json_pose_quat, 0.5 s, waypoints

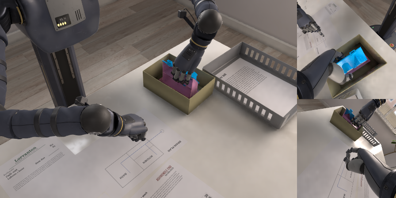R 549 -85 48, 0 0 -100, -3 100 0, 0, tips 33 78 94, 29 110 121, 5 40 64, -10 38 59, -22 38 55. L 465 233 85, -19 32 -93, 3 95 32, 41, tips 15 -19 124, 21 -75 126, 5 -73 125, -12 -73 122, -29 -75 110. Camera 995 -384 764, -54 45 -71, 66 75 -2
{"right": {"position": [0.549, -0.085, 0.048], "rotation": [0.000, -0.015, 1.000, 0.001], "gripper": 0.000, "thumb": [0.033, 0.078, 0.094], "index": [0.029, 0.110, 0.121], "middle": [0.005, 0.040, 0.064], "ring": [-0.010, 0.038, 0.059], "little": [-0.022, 0.038, 0.055]}, "left": {"position": [0.465, 0.233, 0.085], "rotation": [0.096, 0.002, -0.982, -0.163], "gripper": 0.041, "thumb": [0.015, -0.019, 0.124], "index": [0.021, -0.075, 0.126], "middle": [0.005, -0.073, 0.125], "ring": [-0.012, -0.073, 0.122], "little": [-0.029, -0.075, 0.110]}}

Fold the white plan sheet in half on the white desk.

{"right": {"little": [-0.022, 0.038, 0.054]}, "left": {"position": [0.475, 0.210, 0.134], "rotation": [0.097, 0.006, -0.982, -0.162], "gripper": 0.054, "thumb": [0.015, -0.012, 0.124], "index": [0.021, -0.081, 0.126], "middle": [0.004, -0.082, 0.125], "ring": [-0.012, -0.082, 0.122], "little": [-0.028, -0.084, 0.109]}}
